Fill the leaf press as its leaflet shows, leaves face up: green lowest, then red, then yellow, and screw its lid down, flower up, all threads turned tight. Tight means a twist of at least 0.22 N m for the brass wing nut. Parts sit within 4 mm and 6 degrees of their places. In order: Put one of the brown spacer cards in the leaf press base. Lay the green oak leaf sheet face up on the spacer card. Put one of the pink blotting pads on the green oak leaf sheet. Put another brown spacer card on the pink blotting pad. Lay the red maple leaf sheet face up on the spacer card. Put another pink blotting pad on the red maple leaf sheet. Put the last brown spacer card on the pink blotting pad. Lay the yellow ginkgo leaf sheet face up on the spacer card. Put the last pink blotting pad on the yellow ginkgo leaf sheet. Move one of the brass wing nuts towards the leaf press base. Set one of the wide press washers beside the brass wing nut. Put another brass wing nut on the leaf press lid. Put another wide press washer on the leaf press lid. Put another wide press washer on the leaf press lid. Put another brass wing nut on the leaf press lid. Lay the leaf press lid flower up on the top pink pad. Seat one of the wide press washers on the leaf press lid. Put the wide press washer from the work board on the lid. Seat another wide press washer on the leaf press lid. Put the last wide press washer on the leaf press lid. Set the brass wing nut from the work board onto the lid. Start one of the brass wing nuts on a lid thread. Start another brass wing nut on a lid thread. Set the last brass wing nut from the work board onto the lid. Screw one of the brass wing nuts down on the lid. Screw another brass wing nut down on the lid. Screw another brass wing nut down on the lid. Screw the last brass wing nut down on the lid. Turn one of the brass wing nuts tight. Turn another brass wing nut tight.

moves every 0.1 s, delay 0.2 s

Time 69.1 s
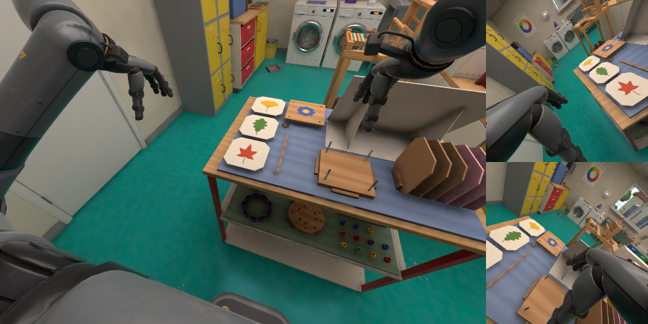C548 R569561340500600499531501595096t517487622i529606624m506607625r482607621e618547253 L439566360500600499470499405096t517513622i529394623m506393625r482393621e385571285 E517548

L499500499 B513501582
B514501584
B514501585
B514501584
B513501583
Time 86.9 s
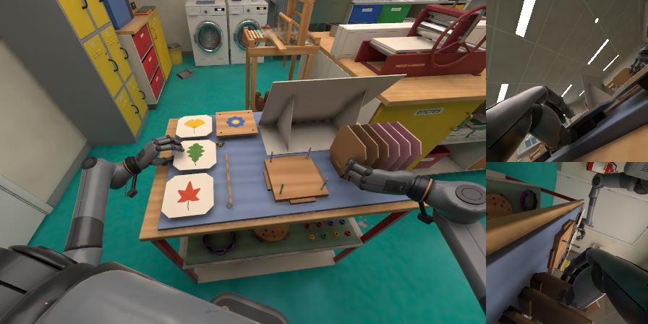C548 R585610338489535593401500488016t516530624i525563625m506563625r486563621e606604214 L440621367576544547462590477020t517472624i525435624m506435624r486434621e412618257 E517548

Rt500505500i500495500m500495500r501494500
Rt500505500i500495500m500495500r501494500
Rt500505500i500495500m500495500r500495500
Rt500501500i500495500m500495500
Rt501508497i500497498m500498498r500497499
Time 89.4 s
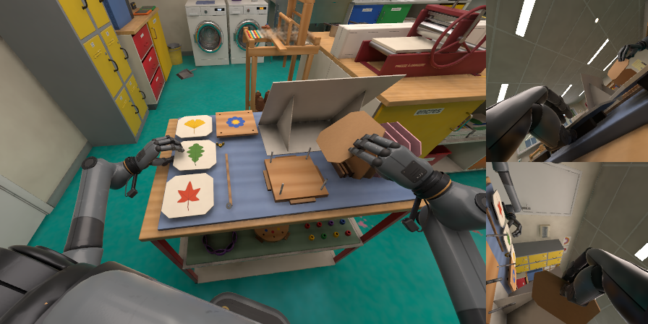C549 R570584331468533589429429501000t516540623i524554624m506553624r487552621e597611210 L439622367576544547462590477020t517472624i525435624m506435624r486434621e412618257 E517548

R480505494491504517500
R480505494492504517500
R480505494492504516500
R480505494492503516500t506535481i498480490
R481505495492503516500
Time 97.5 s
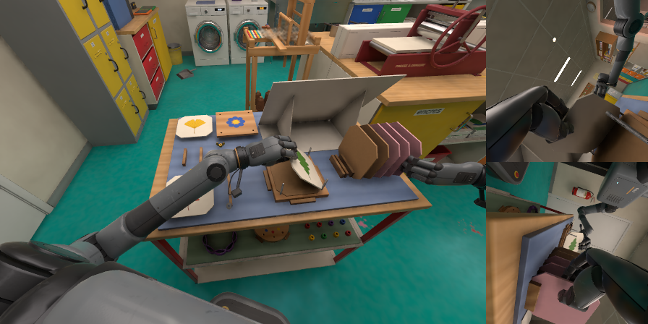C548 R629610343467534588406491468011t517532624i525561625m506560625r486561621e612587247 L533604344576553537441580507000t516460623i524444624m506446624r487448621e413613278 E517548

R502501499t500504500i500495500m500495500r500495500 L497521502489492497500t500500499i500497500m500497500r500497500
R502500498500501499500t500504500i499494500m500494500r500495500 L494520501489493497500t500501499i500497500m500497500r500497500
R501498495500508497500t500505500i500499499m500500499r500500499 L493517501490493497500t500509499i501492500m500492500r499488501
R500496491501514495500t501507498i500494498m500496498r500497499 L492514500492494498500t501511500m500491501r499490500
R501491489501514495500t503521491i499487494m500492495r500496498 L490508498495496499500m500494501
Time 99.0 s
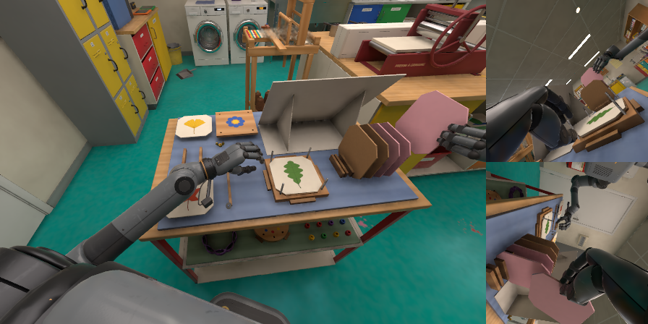C548 R630576337484535592402485489000t517541623i524555625m506554625r487553620e618585228 L506611345571562534444578473020t517472624i525435624m506435625r486434621e401610258 E517548

R487487498498500517500 L450485493497502506500
R484495498498501518500 L450491485497501506500
R483497499498501518500 L451496480498501506500
R482498499498501518500 L451499478498502506500
R481499499498500518500 L451501478497502506500
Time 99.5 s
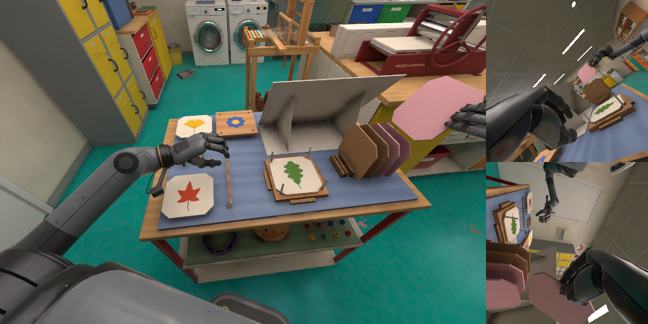C549 R623567336475533591411456492000t517541623i524555625m506554625r487553620e617588229 L479602342564571529435570471020t517472624i525435624m506435625r486434621e389598249 E517548

R481500498498500518500 L451503477496501506500
R481500498498501518500i498476488r500497499 L451506478497501506500
R475502496498501518500 L452514482497502506500
R469504495498500518500 L454521486497502506500
R466506495498500518500 L460524491497501505500e500494489
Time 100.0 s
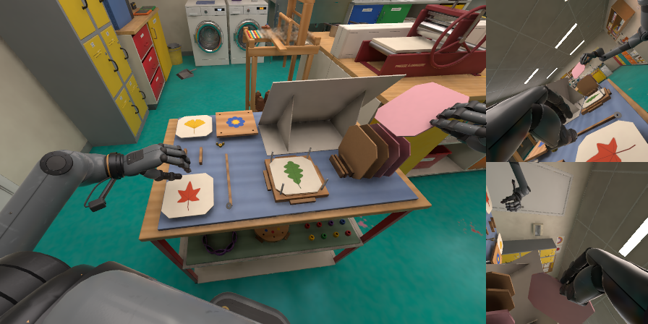C548 R612566335466527590431428495000t517541623i524555625m506554625r487553620e611598225 L452603329557579524427562470020t517472624i525435624m506435625r486434621e389595229 E517548

R464508495497500518500 L468523494497501504500
R464509494498500518500 L482514496
R465510493498500518500
R466510493498501518500 L499501500
R465511494497501517500e462522487
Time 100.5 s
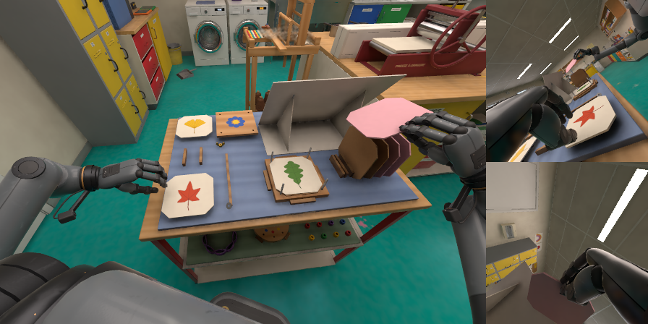C548 R593569332459518589459409499000t517541623i524555625m506554625r487553621e598611217 L436612325552583520423556470020t517472624i525435624m506435625r486434621e390593224 E517548

R463512493496500516500
R461514493494500514500
R457517492489501510500
R454519491485501506500
R454521491483501504500
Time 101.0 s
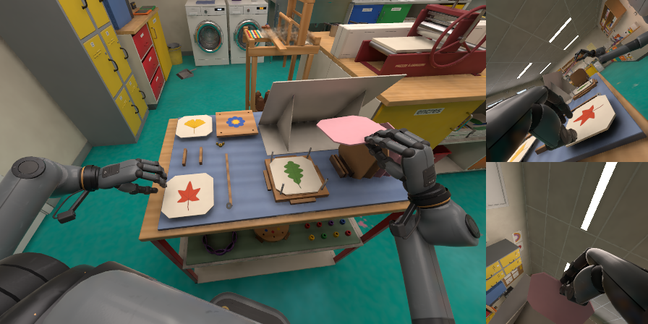C549 R572576329456514589487401509000t517541623i524555625m506554625r487553621e579621209 L436613325552583520423556470020t517472624i525435624m506435625r486434621e390593224 E517548

R455522491483501504500
R460520492485501504500
R467517494488501503500
R481510497494500502500
R494503498498500501500
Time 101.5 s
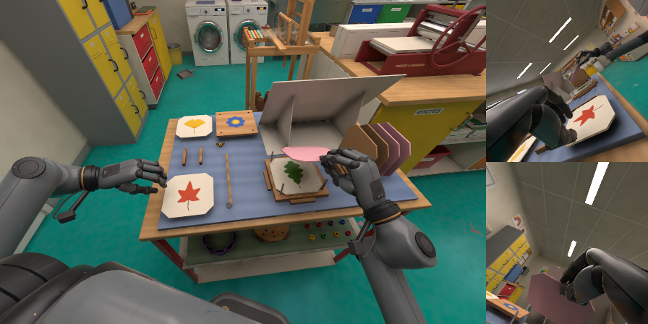C548 R549588324456536582496408538000t517541623i524555625m506554625r487553621e578619195 L436613325552583520423556470020t517472624i525435624m506435625r486434621e390593224 E517548

hold
hold
R499511505501499498500
R496523508502498497500
R495527510503498496500
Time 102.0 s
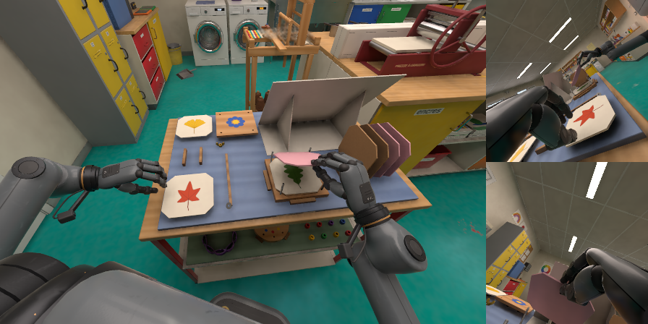C548 R546590324456538581498409541000t517541623i524555625m506554625r487553621e578618193 L436613325552583520423556470020t517472624i525435624m506435625r486434621e390593224 E517548

R496525510503498497500
R497519509e484507509
R499513508500500499500e490504508
R499507505
R499504503
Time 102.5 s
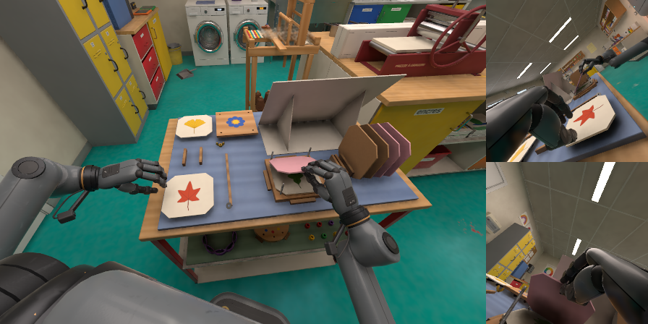C548 R544602329456537582492408537000t517541623i524555625m506554625r487554621e568622197 L436613325552583520423556470020t517472624i525435624m506435625r486434621e390593224 E517548

hold
hold
R497511502499499498500t503525487i498481491m500489494r500498499 L501511501
R497519500500498496500t501509497i499493498m500496498r500499500 L503520500500499500500
R496524499500498496500t500499500i500501500m500501500r500501500 L505521500500499499500
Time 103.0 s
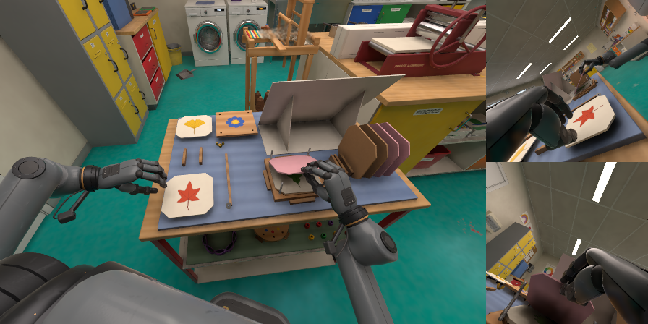C548 R544603329456537582491408537000t517541623i524555625m506554625r487554621e567623198 L436613325552583520423556470020t517472624i525435624m506435625r486434621e390593224 E517548

R496524500499498496500i500502500m500502500r500502500 L506518501
R497518497499499496500t500500499i500503500m500502500r500503500 L507513502
R500513491500499497500t500499500i500502500m500502500r500503500 L508507501501500499500
R502507486500499498500t500496500i500505500m500506500r499506500 L505502499504500493500
R503502483t501492500i501506499m500509499r499507500 L502501499505500487500
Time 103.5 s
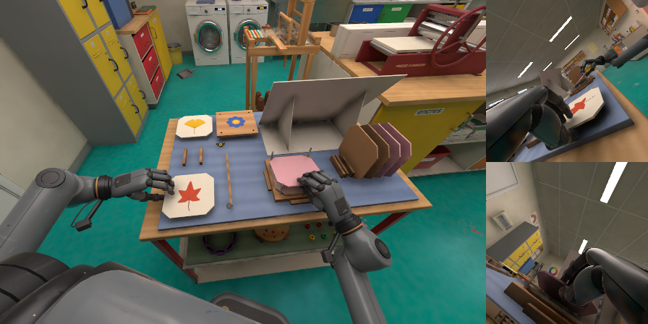C549 R543614326457541580483409537003t517537623i524558625m506557625r487556621e565623195 L440622325553582520424557469020t517471624i525435624m506435625r486434621e393595222 E517548

R504498481501500498500m500506499 L501501500506500484500t500501500
R506496479502499496500t500496500i500502500m500502500 L500502499506500484500
R508491478503498490500t499500500 L499501499507500484500
R511486479505497485500m500499500 L500501499507500484500t500502500
R515486484506496483500t500501500 L500501499506501484500
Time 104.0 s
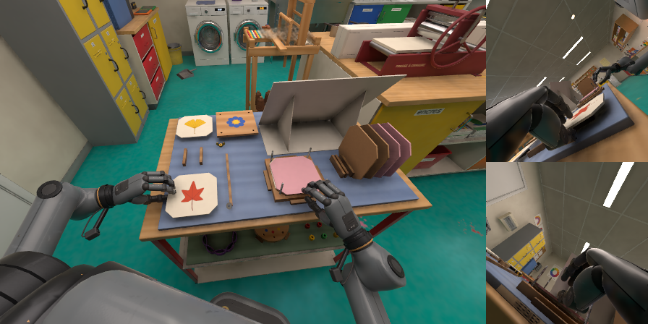C548 R546614316458542581477409535017t517530623i525564625m506564625r486563621e565619187 L441622325571564528440576476019t517471624i525435624m506435625r486434621e401604222 E517548

R518489489506496483500e519492496 L501501499505501485500e513512505
R522492495507496483500 L504500500503500491500
R526494500507496483500 L507500501
R528496503506496483500 L509499501
R529498505506496483500 L509499501500500500500
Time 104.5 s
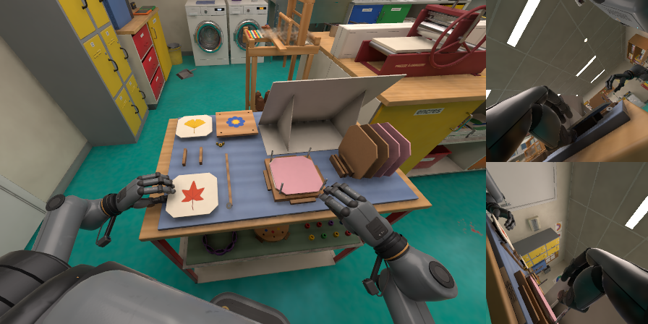C548 R555608310466544583447418522016t517531623i525563625m506563625r486563621e575614182 L442622325584544533460590483021t517472624i525435624m506435625r486434621e409611223 E517548

R529498505506496483500 L505500501
R529498504506496483500
R528498504506497483500 L500500500
R529497505506497483500
R529498505506496482500 Lt500499500
